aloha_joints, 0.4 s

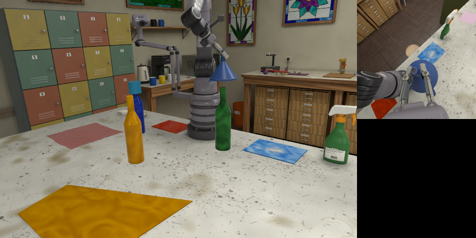R joints -26 -5 131 35 82 43, 109 177 413, -57 35 -74, 53 85 0, 16. Camera 1031 778 481, -70 -66 -29, -68 74 -5
[-0.446, -0.079, 2.283, 0.611, 1.429, 0.756, 0.17]

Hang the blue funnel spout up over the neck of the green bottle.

[-0.446, -0.043, 2.330, 0.619, 1.361, 0.708, 0.11]
